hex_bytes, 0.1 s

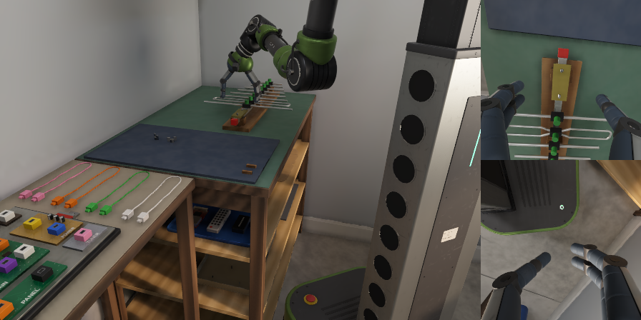R 600 706 1056, -5 99 11, -37 -12 92, 30, tips 0 -24 146, 12 23 147, -12 23 147. L -2 342 1273, -1 100 1, -96 -2 30, 110, tips 0 64 146, 12 -63 147, -12 -64 147. Base. Camera 1260, 0 42 91, 100 0 0

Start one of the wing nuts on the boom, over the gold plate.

800800800800800800C3280080080080080080080080080082781D7F98018027E446B8007BF80C80083D80C80084780C800800800
